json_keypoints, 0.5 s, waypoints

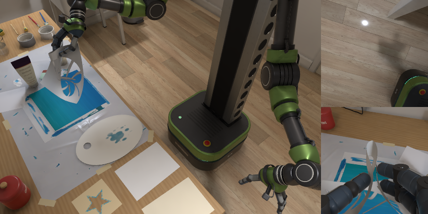R 730 -278 263, 81 13 -57, 25 -96 12, 8, tips 0 -13 145, 12 12 146, -12 13 146. L 431 591 27, 9 2 -100, 21 -98 0, 126, tips 0 75 145, 12 -74 147, -12 -74 147. Camera 912 640 918, -38 -51 -77, -79 61 -1
{"right": {"points": [633.2, -294.1, 331.6, 726.9, -264.4, 261.2, 733.8, -291.6, 264.7], "thumb": [0.0, -13.1, 144.8], "index": [11.5, 11.6, 146.5], "middle": [-11.5, 12.8, 146.4]}, "left": {"points": [420.4, 588.1, 146.5, 447.0, 519.4, 26.9, 415.7, 662.2, 27.3], "thumb": [0.0, 75.2, 145.4], "index": [11.5, -74.1, 146.5], "middle": [-11.5, -74.1, 146.5]}}

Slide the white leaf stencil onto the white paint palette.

{"right": {"points": [640.5, -290.4, 344.0, 733.7, -261.0, 273.0, 740.5, -287.4, 276.3], "thumb": [0.0, -12.9, 144.8], "index": [11.5, 11.2, 146.4], "middle": [-11.5, 11.6, 145.5]}, "left": {"points": [420.0, 588.0, 146.6, 446.8, 519.4, 26.9, 415.5, 662.1, 27.4]}}
